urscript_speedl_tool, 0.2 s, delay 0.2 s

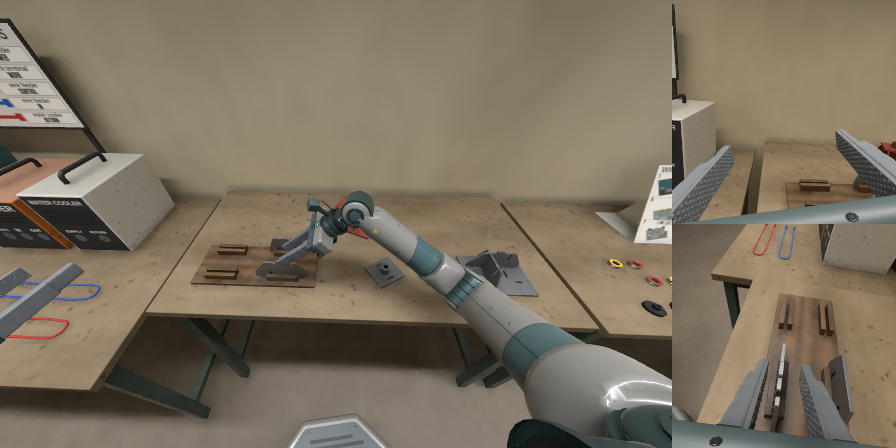R -143 504 418, -75 66 2, 3 0 100, 39. L -523 340 231, 10 7 99, 97 -23 -9, 128. Base. Camera 638, 0 68 73, 100 0 0

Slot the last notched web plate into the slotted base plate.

speedl(in_tool([0.000, 0.000, 0.000, 0.00, 0.00, 0.00]), a=5) # right
rq_move(177) # right
speedl(in_tool([0.000, 0.002, 0.000, 0.00, 0.00, 0.00]), a=5) # left
rq_move(0) # left
set_base([0.000, 0.000, 0.00])
